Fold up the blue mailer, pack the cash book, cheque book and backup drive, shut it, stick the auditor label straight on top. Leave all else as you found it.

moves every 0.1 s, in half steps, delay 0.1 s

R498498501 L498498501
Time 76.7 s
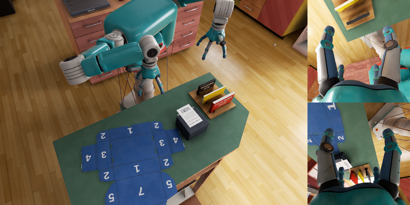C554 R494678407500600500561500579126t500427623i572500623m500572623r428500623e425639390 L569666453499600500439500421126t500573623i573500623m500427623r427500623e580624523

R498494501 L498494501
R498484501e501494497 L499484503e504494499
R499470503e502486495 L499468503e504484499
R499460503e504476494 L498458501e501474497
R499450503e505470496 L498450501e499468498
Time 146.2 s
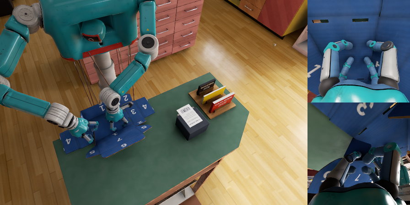C554 R430713359539592503578465552006t500499624i520500591m500519591r480500591e342653383 L452727383501600499596499470048t500533622i528500621m500472621r471500621e492653440

R545528491480522498500
R523518494488516496500
R501496496
R477466495t500499501
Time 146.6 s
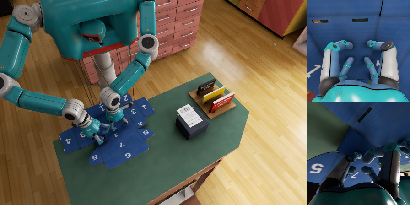C554 R440718357538591487583472548004t500502622i520500591m500519591r480500591e350656382 L452727383501600499596499470048t500533622i528500621m500472621r471500621e492653440

R464444487504496501500 L498512505
R461438467512484504500 L498494505
R468440469519482506500t500499500e495452487 L503478509
R480444515517510511500 L525474512501498502500i504500501m500496501r496500500
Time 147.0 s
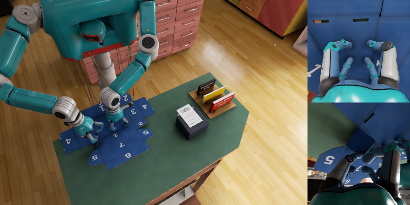C554 R433709354538592491581471551005t500501623i520500591m500519591r480500591e344650381 L452727384501600500595499470052t500534623i531500622m500469622r469500622e493653440

R485452567513538519500 L543482519r498500500e560486507
R485468592510552524500 L544494523500496500500
R484484594510556524500 L533504516
R485498596511558526500 L517516507
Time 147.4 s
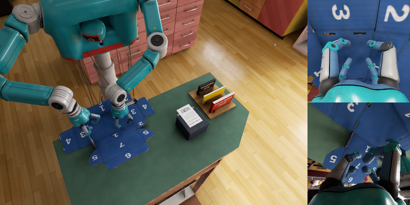C554 R429699364526597496593477530005t500500623i520500591m500519591r480500591e344642379 L459724387500600500596500472055t500534623i534500623m500466623r466500623e503651441

R485504596513560525500 L505522502
R485506598513560525500 L499524503
R487504585510552522500 L499520503
R493502547505530513500
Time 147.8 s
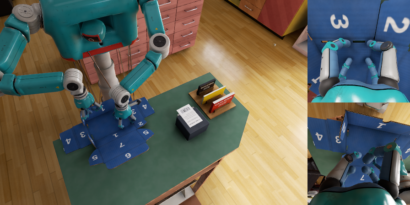C554 R425700385506600498599494486006t500500623i520500591m500519591r480500591e350643379 L462727388500600500596500472056t500534623i534500622m500466622r466500623e505653442

L499520503t500501500m500500501
R499500498
R499500498502500499500 Li500500502m500499502
Rt500499501i500500501m500500501r500500501 Lr499500501
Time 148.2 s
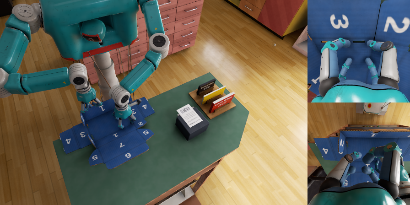C554 R424700391500600499596500473006t500500623i520500591m500519591r480500591e353645378 L462727388500600500596500472056t500534623i535500622m500466622r466500622e505653442

Rt500486506i504500513m500505513r496500513
R501498497t500460508i521500529m500522529r479500528 Li501500502
Rt500444503i543500530m500543530r457500530 Lm500499502
Rt500445495i544500518m500544518r456500518 Lr499500502
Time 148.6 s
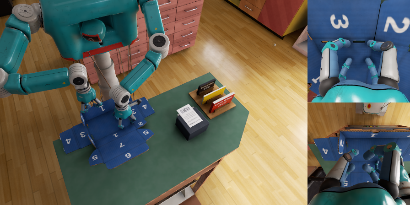C554 R424701391500600500596500473028t500484629i525500606m500525606r475500606e353645379 L462727388500600501596501472056t500535623i534500623m500466623r466500623e504653442

Rt500464492
Ri516500498m500516498r484500498
hold
Ri504500499m500504499
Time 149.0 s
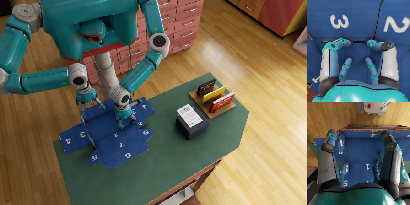C554 R425700391500600500596500473126t500429624i568500624m500569624r431500624e353645378 L462727388499600500596501472056t500535623i534500623m500466623r466500623e505653442

R497508503 Lm500498502r498500501
R491532518
R488554525 Lm500498501
R491566516
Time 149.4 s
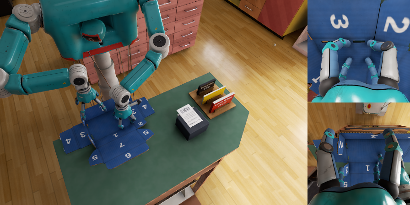C554 R424704393500600500596500473126t500427623i573500623m500573623r428500623e352647379 L462727388499600500596501472056t500535623i534500623m500466623r466500623e505653442

R497570503
R501568497 Lm500497501
R505558490 Lr497500500
R511540477 L497522503499506498500i502500502
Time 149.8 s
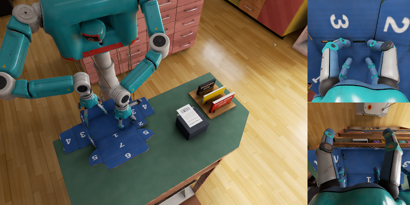C554 R423718395500600500596500473126t500427623i573500623m500573623r428500623e352655382 L462727388499600500596501472056t500535623i534500623m500466623r466500623e505653442

R519524464e516502499 L498522505499512498500
R524510458 L498522507499514498500
R522504461 L498522507500512500500
R514504474 L500522506500508500500m500495502r499500501
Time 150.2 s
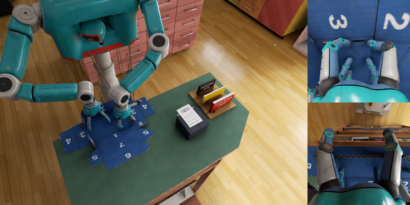C554 R426725389500600500596500473126t500427623i573500623m500573623r428500623e356657382 L461727388500600500594500466055t500535623i534500623m500467623r464500623e504653442

R506506487
R502510493
R502518493t500502501 Li503500502m500494501r500500501
R502520493i499500501
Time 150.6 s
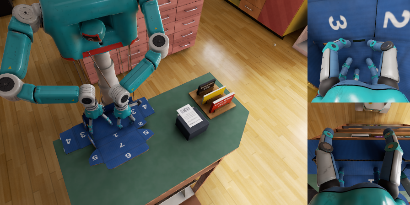C554 R428725386500600500596500473126t500426622i573500622m500573623r428500623e357657382 L461727388499600500593501463056t500535623i533500623m500466623r463500623e505653442

R500520494t500503501 Li504500502r501500500
Rt500504502i497500502 Lr502500500
Rt500504502 Li505500502
Rt500504502i495500503 Lr503500500
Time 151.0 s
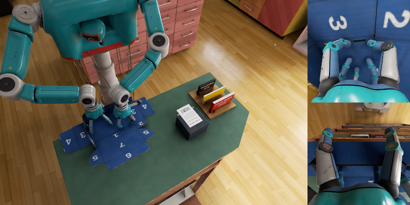C554 R428727386501600499596499473126t500426622i576500622m500573623r427500623e357658382 L461727388499600500593501463056t500535623i533500623m500466623r463500623e505653442

Ri494500503r501500501 Li506500502
L501514504
Ri493500503m500499501 L501494504m500494501r504500500
L505466507500498500500i507500502
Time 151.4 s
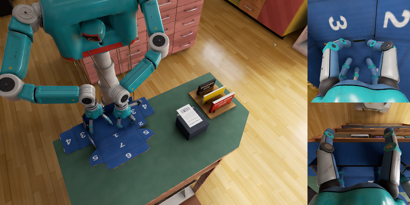C554 R428727386501600499596499473126t500428623i575500623m500574623r426500623e357658382 L461727388499600500593501463056t500535623i533500623m500465623r464500623e505653442

L519434517497494503500i504500500m500499500r501500500
Rm500497501r504500501 L527420535498482511500i498500499m500503499r499500500e586460521
Ri497500501m500496502r504500502 L524430557497460527500i496500499m500504499
Rt500499500i498500500r504500502 L515444575494440538500
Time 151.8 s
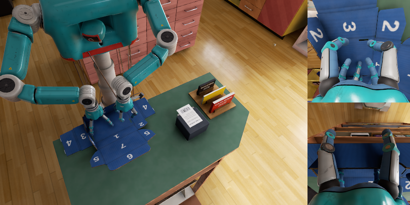C554 R429727385502600498596498473126t500429624i571500624m500575622r425500622e357658382 L464716393496600499595503469060t500535623i538500624m500462624r466500623e516647444

Rm500495502r505500502 L510454583494432544500i498500499m500502500
L504460585494430544500
Ri501500500m500495502r505500502 L490482592494434542500
Rt500500499m500495502r506500503 L477500599495438540500
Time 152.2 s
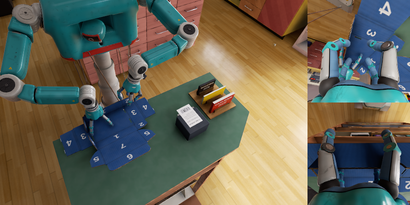C554 R429727385502600498596498473126t500428624i570500624m500574623r426500622e357658382 L467705409470594485594532515057t500535623i535500623m500465623r465500623e540650461

Rm500494502 L468512604495440540500
Ri500500499 L470512591495446535500
Rt500499500m500494502r507500502 L480506551497468522500
hold
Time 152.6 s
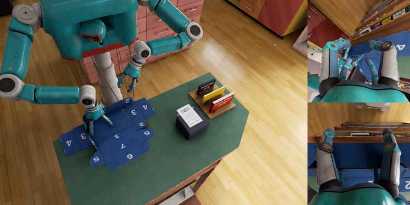C554 R429727385502600498596498473126t500428623i572500624m500574623r426500623e357658382 L461706430456582465566557549057t500535623i535500623m500465623r465500623e548666483

Ri501500500m500493502r507500502
hold
Ri501500501m500493503r507500503
Rm500492503r508500503
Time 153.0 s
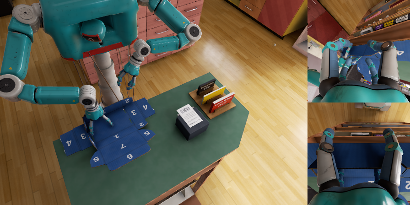C554 R429727385502600497596498473126t500427623i574500623m500574622r426500622e357658382 L460706432455581462562559552057t500535623i535500623m500465623r465500623e548668486

Rt500501500m500492504 L501500497
Ri498500501
Rm500491504r509500503
Ri497500501
hold
Rm500491503
Ri498500500r509500503 Lt500495501i499500501m500502501r501500501
Rt500500501m500490503r509500504 Lt500480502i494500505m500505503r506500504
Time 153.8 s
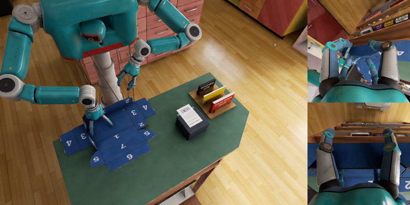C554 R429727385502600497596497473126t500427623i573500623m500574623r426500622e357658382 L460706432455581462562559551057t500535623i535500623m500465623r465500623e548668486

Lt500463499i489500506m500512507r510500506
Lt500452489i485500506m500510507r515500506
Lt500460484i487500503m500512503r513500503
Rt500501500r510500503 Lm500508500
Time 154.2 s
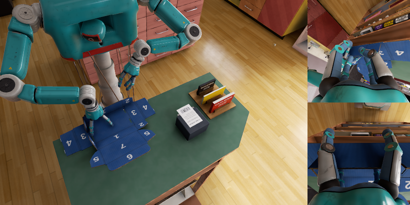C554 R429727385502600497596498473126t500427623i571500623m500573623r426500623e357658382 L460706432455581462562559551015t500500624i528500630m500471630r472500630e548668486

Ri500500501m500490504 Lt500489492m500504500
Rt500501500i501500500 Lt500498499i495500498m500504499r504500499
Rt500501500 Lt500503502i492500491m500512491r506500492
Rr510500504 Lt500510506i497500476m500510476r504500476
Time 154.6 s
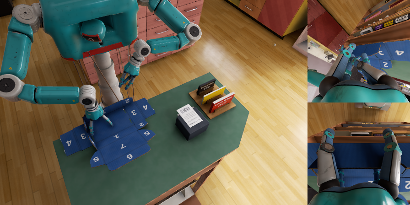C554 R429727385502600497596497473126t500427623i573500623m500573623r427500623e357658382 L460706432455581462562559551000t500480614i518500630m500475631r481500630e548668486

Rm500489504 Lt500517508i503500466m500504464r498500465
Lt500517509i508500473m500503468r492500473
Lt500514508m500504477r493500485
Ri499500501 Lt500507503i505500496m500498490r495500496
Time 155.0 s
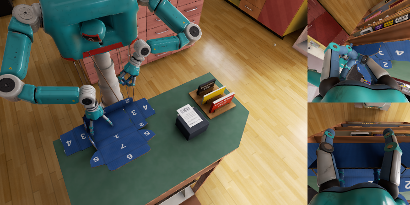C554 R429727385502600497596497473126t500428623i573500623m500573623r427500623e357658382 L460706432455581462562559551000t500493620i514500598m500481602r486500598e548668486

Lt500504501i503500498m500498495r497500497
L499500498i502500497m500500497r498500497
L506526487
Rm500489503r511500503 L515560471
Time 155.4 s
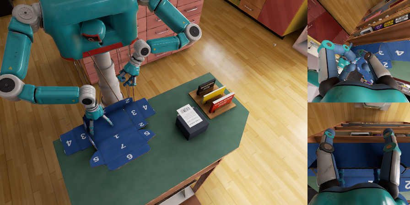C554 R429727385502600497596497473126t500428623i573500623m500573623r427500623e357658382 L460707432455581462562559551007t500500623i519500593m500480591r481500592e548668486

Rt500499499 L525568457
L532550447
Rt500499500 L528526452
Ri498500501m500489504 L520508466
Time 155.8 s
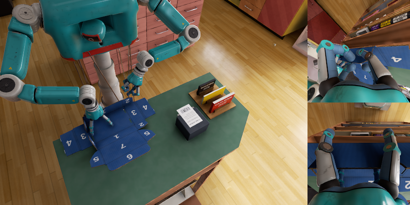C554 R429727385502600497596497473126t500427623i573500623m500573623r427500623e357658382 L465719423455581462562559552007t500500623i519500591m500481591r481500591e547670486

L517500471506504498500
L516498467514512497500
Rt500501501i498500500 L513496457519516493500
L506494449520514491500
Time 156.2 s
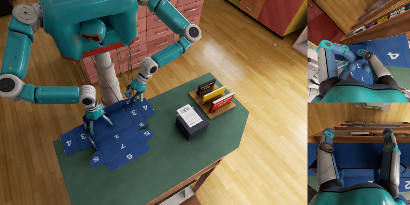C554 R429727385502600497596497473126t500426623i573500623m500573623r427500623e357658382 L469720416454583468565556552007t500500623i519500591m500481591r481500591e547666481

Ri498500500m500488504r510500504 L494494447519512489500t500499500
Rt500501500 L484494446517512488500t500499500
Rt500502500 L470492451513512487500
L458492459508512487500
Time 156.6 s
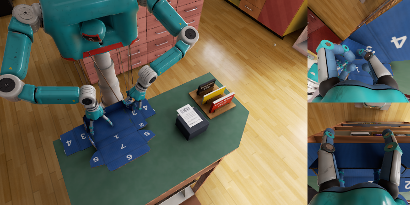C554 R429727385502600497596497473126t500427623i571500623m500573623r428500623e357658382 L468720406458589485574543551007t500501624i519500591m500481591r481500591e539660466

Ri501500500 L448492472503518490500t500498499
L442492484501524496500
L441494501497530499500t500497499
Rt500499500 L446496515494536502500t500497499
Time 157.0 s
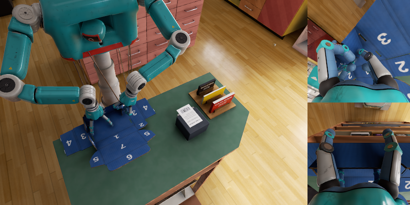C554 R429727385502600497596497473126t500428623i572500623m500573623r428500623e357658382 L458719400463593494583536542007t500501624i519500591m500481591r481500591e527658454

L463498515496528501500
Rr509500503 L486498507498512501500t500498499
L516490492t500499499
L545480478
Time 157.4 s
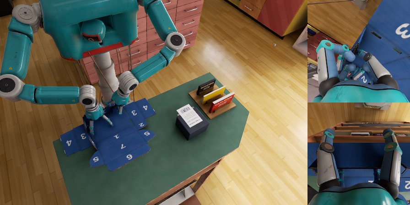C554 R429727385502600497596497473126t500427623i573500623m500573623r428500623e357658382 L450718402461592498589538525005t500499623i519500591m500481591r481500591e523658452

Rm500488504 L563466480
L567456498t500501500
L582466512493488511500e576488554
L601488516483472525500e598510595
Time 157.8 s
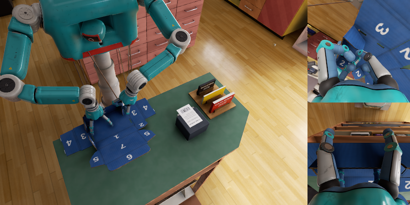C554 R429727385502600497596497473126t500427623i573500623m500573623r428500623e357658382 L462712399461592498589538525005t500498623i519500591m500481591r481500591e530654454

L606510493480468528500
Rt500501500 L596522458484474522500
L587530434488480519500
L587532432487480517500
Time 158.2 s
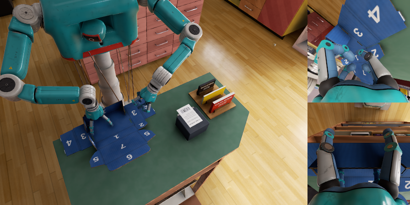C554 R429727385502600497596497473126t500427623i573500623m500572623r428500623e357658382 L483713396448583478574556536006t500499623i519500591m500481591r481500591e545658471

Rr508500503 L567546443487480517500
Rr508500502 L536564458487480517500
Ri500500501 L492556465491486511500
L456524464
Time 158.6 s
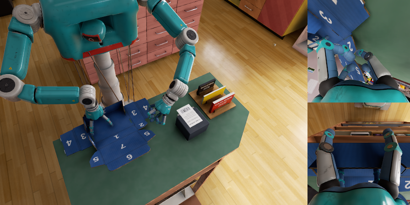C554 R429727385502600497596497473126t500428623i573500623m500572623r428500623e357658382 L497723384442572463560569540006t500499623i519500591m500481591r481500591e540667473

Rm500489504 L454498476
Rt500499500r507500503 L475488496
L491480511499498498500
L488470521501496497500e528478514
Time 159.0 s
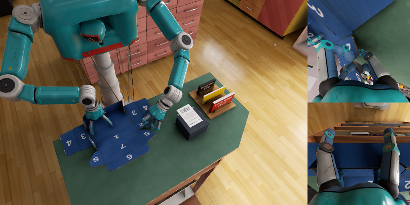C554 R429727385502600497596497473126t500428623i574500623m500572624r428500623e357658382 L489725379442571460558571540006t500499623i519500591m500481591r481500591e535670469

Ri497500500m500490503 L477466525501498489500
L467464522500500481500
L457466515503504472500
Rt500501500i499500500r507500502 L449468505508506461500
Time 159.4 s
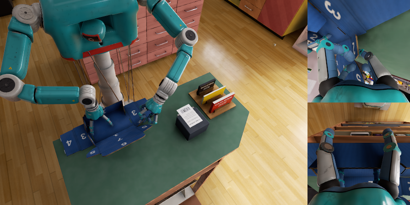C554 R429727385502600497596497473126t500427623i572500623m500572623r428500623e357658382 L485719384448575459563566541007t500501623i519500591m500481591r481500591e541664470

L444476490511508458500t500499500
L444486479512508462500
Ri501500500 L447502470508506468500
Rm500491503r506500503 L453516461501506472500
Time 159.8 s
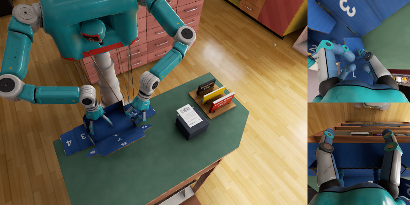C554 R429727385502600497596497473126t500427623i571500623m500572623r428500623e357658382 L475715383470589467581543541007t500500624i519500591m500481591r481500591e534654457

L462530458495494479500
L472540457487478481500
L483534470487480487500
Rr506500502
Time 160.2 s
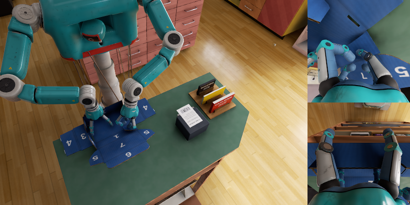C554 R429727385502600497596497473126t500428623i573500623m500572623r428500624e357657382 L467721374488592463585529544006t500500623i519500591m500481591r481500591e518655448

L515476499
L535438505
L553426501506508504500
L564438495513520513500
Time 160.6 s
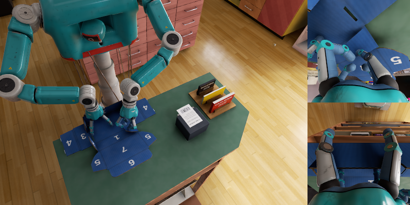C554 R429727385502600497596497473126t500428623i573500623m500572623r428500623e357657382 L470716373491591460584529546006t500499623i519500591m500481591r481500591e520653448

L547446496517512530500
L519444506517490549500
Rm500492503 L498448513520476559500e532510525
Rr505500502 L494452515522472562500
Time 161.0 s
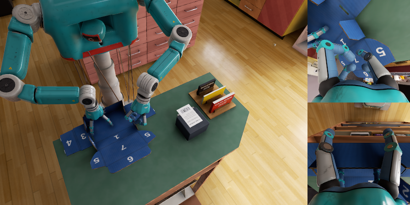C554 R429727385502600497596497473126t500428623i573500623m500572623r428500623e357657382 L478704373470591470578541546006t500499623i519500591m500481591r481500591e530648452

L494462513522472562500
L494476515519472561500
L494486515519472561500
L494488515521472560500
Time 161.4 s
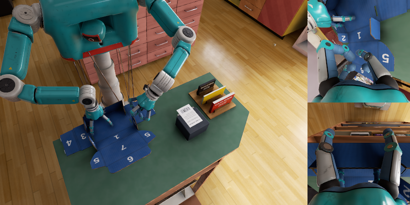C554 R429727385502600497596497473126t500428623i573500623m500572623r428500623e357658382 L476695377437573473542561567006t500499623i519500591m500481591r481500591e535655458

L494488515521472560500
Rt500500501 L492486513521472560500
L491488516521472560500
Rt500501501 L491488516519472561500
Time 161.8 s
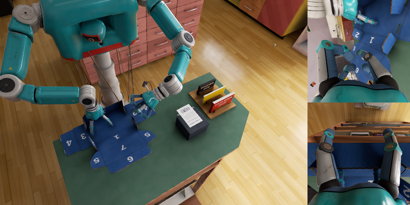C554 R429727385502600497596497473126t500427623i573500623m500572623r428500623e357658382 L475692380417544467498558582006t500499623i519500591m500481591r481500591e536668467

L493492511513478544500e492544539
Rt500501500m500492502r505500501 L497494503507490519500
hold
hold
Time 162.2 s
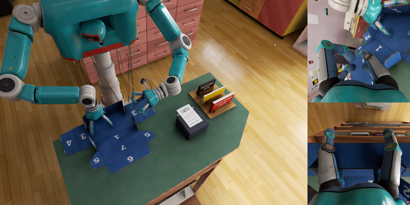C554 R429727385502600497596497473126t500428624i573500623m500573623r428500623e357658382 L474690382412521457469544584006t500499623i519500591m500481591r481500591e534677475

Rm500492503r505500502
Lt500507502i501500505m500499505r499500505
Lt500527507i511500521m500489521r489500521
Ri499500501 Lt500550506i533500532m500467532r467500532
Lt500560498i547500525m500453525r453500525
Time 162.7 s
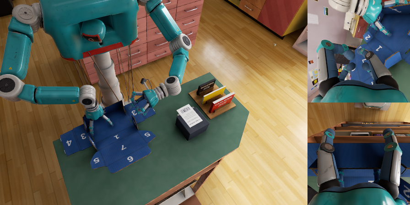C554 R429727385502600497596497473126t500428623i573500623m500573623r427500623e357658382 L474690382412521457470544585017t500509626i521500599m500479599r478500599e534676475

Ri499500501 Li542500511m500459511r459500511
Rr505500503 Lt500526493m500475500r476500500
hold
Rt500500499 Lm500497499r497500499
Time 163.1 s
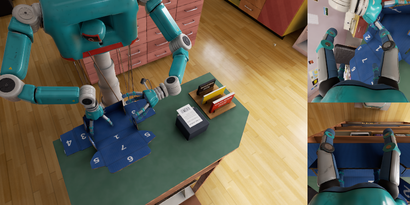C554 R429727385502600497596497473126t500428623i573500623m500573623r427500623e357658382 L474690382412522457470544585125t500568625i570500624m500430624r431500624e534676475

Ri499500500 Lt500500499i499500500m500501500r501500500
Rm500492504 L501504496t500489500i490500500m500510500r510500500
Rt500499500i499500500 L499512490t500488500i489500500m500512500r511500500
L499516485501500502500t500489499i490500499m500511499r510500499
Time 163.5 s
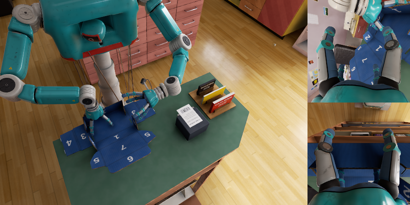C554 R429727385502600497596498473126t500428623i572500623m500573623r427500624e357658382 L474690381412522457470544584125t500569624i569500624m500431624r432500624e534677475

Rm500492503 L501516485t500493499i491500499m500510499r509500499
Rr505500501 L502516487503500501500t500494500i497500500m500504500r504500500
Rt500501501 L501516485t500496500i496500500m500504500r504500500
Rm500492502 L499516485t500501501i491500500m500509500r509500500
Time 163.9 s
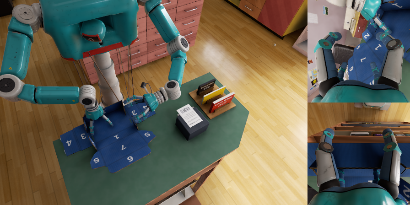C554 R429727385502600497596497473126t500427623i572500623m500573624r427500624e357658382 L474694379412521457469543585099t500556623i557500623m500444623r444500623e531677472

L499516485502500499500t500506500i500500499m500501500r501500500
L501516485t500499500i497500500m500503500r503500500
L501516485503500501500i501500500m500497500r498500500
L501516485m500498500
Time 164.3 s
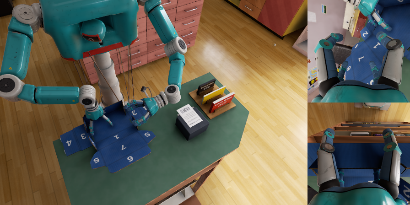C554 R429727385502600497596497473126t500427623i572500623m500573623r427500623e357658382 L474698375412521458469542585097t500558623i553500623m500448623r448500623e527677469

Ri500500499 L499516485t500498500i501500500
L501510491
Ri501500500 L501502496
Rt500501500i501500500m500492503
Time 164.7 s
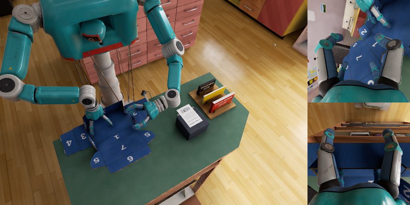C554 R429727385502600497596497473126t500427623i572500623m500573623r427500623e357658382 L474701373412521458469541586094t500554623i553500623m500446623r447500623e524677466

hold
hold
L498508501511500507500
L499518503526502514500
L493514511
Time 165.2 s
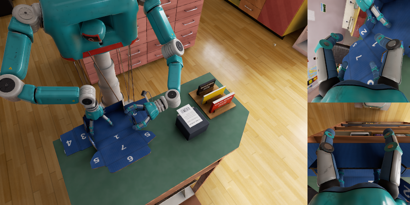C554 R429727385502600497596497473126t500428623i573500623m500573623r427500623e357658382 L474702373411521459468538587094t500554623i554500623m500446623r447500623e523677466

Rr505500503 L485502524500500500500
L482496534487498494500
L478494535484500491500r499500500
Rt500499500i499500501 L476498536483502489500
